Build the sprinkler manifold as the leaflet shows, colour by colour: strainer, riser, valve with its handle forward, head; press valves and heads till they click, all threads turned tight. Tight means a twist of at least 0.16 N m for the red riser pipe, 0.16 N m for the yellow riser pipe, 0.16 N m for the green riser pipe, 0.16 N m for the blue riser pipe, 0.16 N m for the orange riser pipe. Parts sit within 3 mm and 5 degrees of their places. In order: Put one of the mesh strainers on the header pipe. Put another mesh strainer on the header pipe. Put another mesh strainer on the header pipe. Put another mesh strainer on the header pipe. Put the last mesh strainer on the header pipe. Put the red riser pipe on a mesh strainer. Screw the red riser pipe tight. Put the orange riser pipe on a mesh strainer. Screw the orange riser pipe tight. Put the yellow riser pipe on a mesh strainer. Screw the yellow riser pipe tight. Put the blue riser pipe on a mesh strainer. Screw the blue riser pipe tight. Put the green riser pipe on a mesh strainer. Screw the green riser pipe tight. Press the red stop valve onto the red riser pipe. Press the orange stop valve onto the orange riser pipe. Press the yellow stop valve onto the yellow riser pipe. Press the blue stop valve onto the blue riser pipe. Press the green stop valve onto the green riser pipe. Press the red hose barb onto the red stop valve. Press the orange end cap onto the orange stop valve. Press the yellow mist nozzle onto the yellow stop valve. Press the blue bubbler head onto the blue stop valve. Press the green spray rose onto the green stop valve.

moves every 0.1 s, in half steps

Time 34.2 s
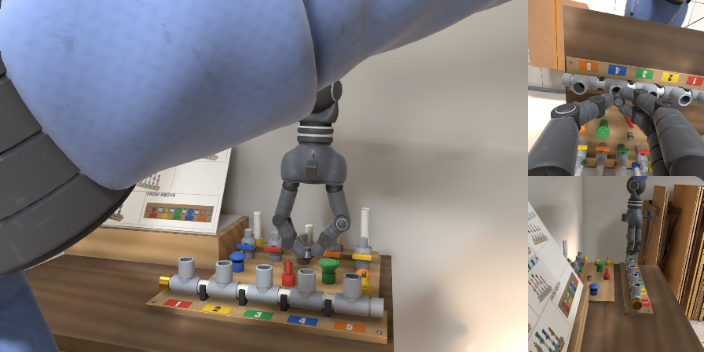C508 R522550422496600500403496522007t500485676i515514677m485516678e589438339

R497510500e496488498
R497502500
hold
hold
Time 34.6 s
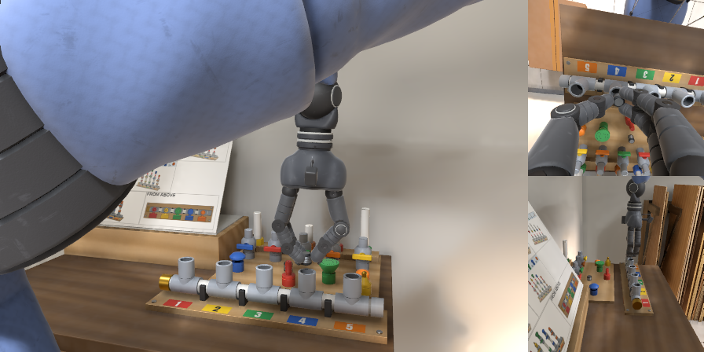C508 R522552422495600500403496522007t500485676i515514677m485516678e588436339

hold
hold
R499506498
R500514497
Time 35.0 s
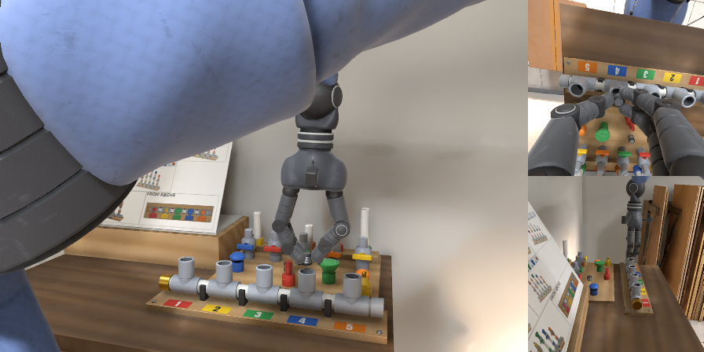C508 R522553422495600500403495522007t500485676i515514677m485516678e589436339

R502514499
R500508500
R497508500
R496508498
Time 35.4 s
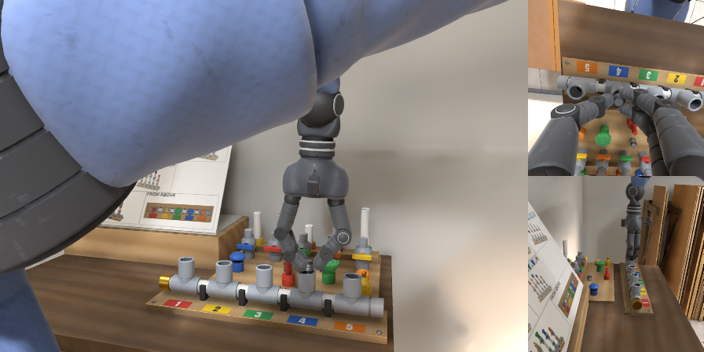C508 R523556422495600500403495522007t500485676i515514677m485516678e589438339

hold
hold
Rt500504498i500497499m500496498
Rt500499500i500499500m500499500
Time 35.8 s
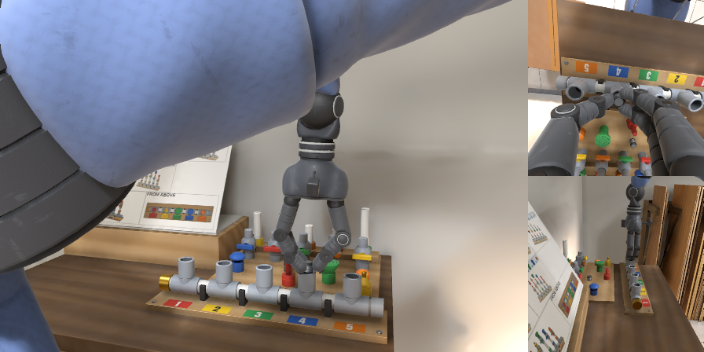C508 R522556422495600500403495522008t500485676i515514677m485516678e590439339

Rt500499500i500502500m500501500
Rt500498500i500503500m500503500
Rt500497499i500505500m500505500
Rt500492500i500509501m500509501
